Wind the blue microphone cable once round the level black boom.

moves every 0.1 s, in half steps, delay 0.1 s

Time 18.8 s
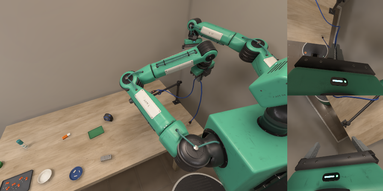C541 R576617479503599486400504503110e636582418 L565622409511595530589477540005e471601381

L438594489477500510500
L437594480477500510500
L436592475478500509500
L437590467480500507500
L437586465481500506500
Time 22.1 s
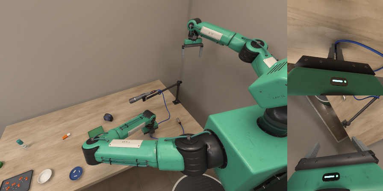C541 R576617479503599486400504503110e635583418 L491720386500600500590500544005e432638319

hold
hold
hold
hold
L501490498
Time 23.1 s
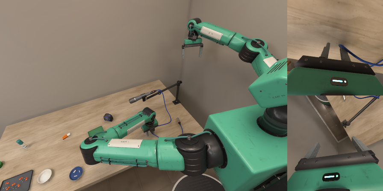C541 R576617479503599486400504503110e635582418 L491710386500600500590500544035e431633317

L511410466
L511414456
L512428454
L513442460
L509460472
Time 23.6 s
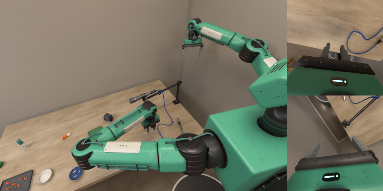C541 R576617479503599486400504503110e635582418 L494689376500600501590500544035e429626309

L506476482
hold
L502496497
hold
hold
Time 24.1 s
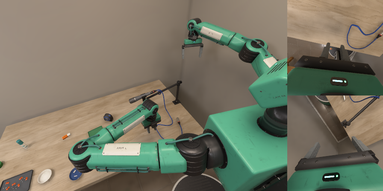C541 R576617479503599486400504503110e635582418 L494685373500600500590500544035e429625307

hold
hold
hold
hold
hold
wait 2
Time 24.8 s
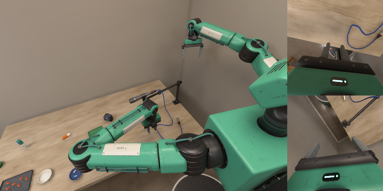C541 R576617479503599486400504503110e635582418 L494685373500600500590500544035e429625307

hold
hold
hold
hold
hold
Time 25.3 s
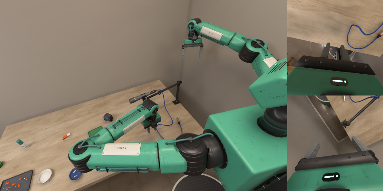C541 R576617479503599486400504503110e635582418 L494685373500600500590500544035e429625307

hold
hold
hold
hold
hold
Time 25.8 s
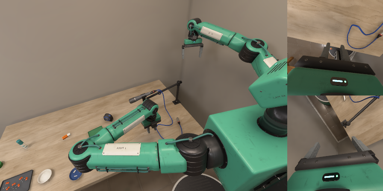C541 R576617479503599486400504503110e635582418 L494685373500600500590500544035e429625307

done
